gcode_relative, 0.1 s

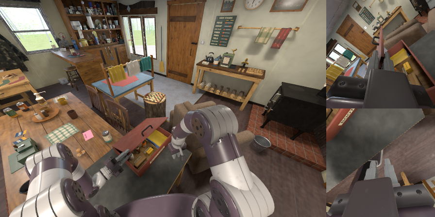R 354 -133 240, 0 0 -100, 27 -96 0, 21. L 383 152 283, 70 -71 0, -41 -41 -82, 14. Base. Camera 26 -10 897, 77 -10 -63, -13 -99 0

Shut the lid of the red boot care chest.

T2 G91 G1 X-4.6 Y-3.6 Z-8.7 A1.2 B-1.7 C0.0 S13.6
